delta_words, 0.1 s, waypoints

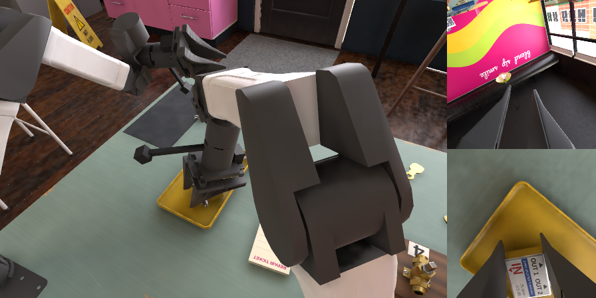R -87 465 315, -20 98 -7, -36 -1 93, 44. L -18 326 588, 99 -10 -12, 6 -49 87, 26. Camera 485, -3 73 69, 100 4 0

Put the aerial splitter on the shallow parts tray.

R left 1 tipright 1 open 11 L right 0 tipaway 0
